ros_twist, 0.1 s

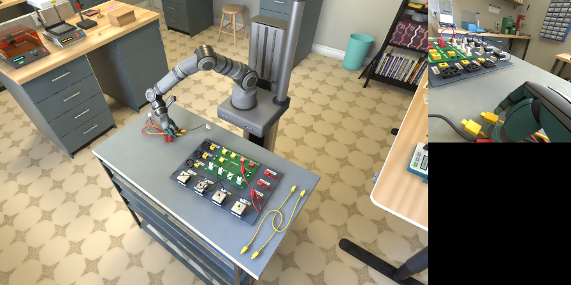R 449 -129 873, -29 49 -82, 86 51 0, 10, tips 13 23 104, 13 56 106, 5 36 63. Base. Camera 1007 602 1758, -51 -45 -73, -62 78 -5

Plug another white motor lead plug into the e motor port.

twist: {linear: {x: 0.000, y: 0.000, z: 0.000}, angular: {x: 0.00, y: 0.00, z: 0.00}}
gripper: {position: 0.008}
thumb: {thumb_x: 0.009, thumb_y: 0.058, thumb_z: 0.006}
index: {index_x: 0.006, index_y: -0.054, index_z: 0.000}
middle: {middle_x: 0.000, middle_y: 0.000, middle_z: 0.000}
cmd_vel: {linear: {x: 0.000, y: 0.000}, angular: {z: 0.00}}
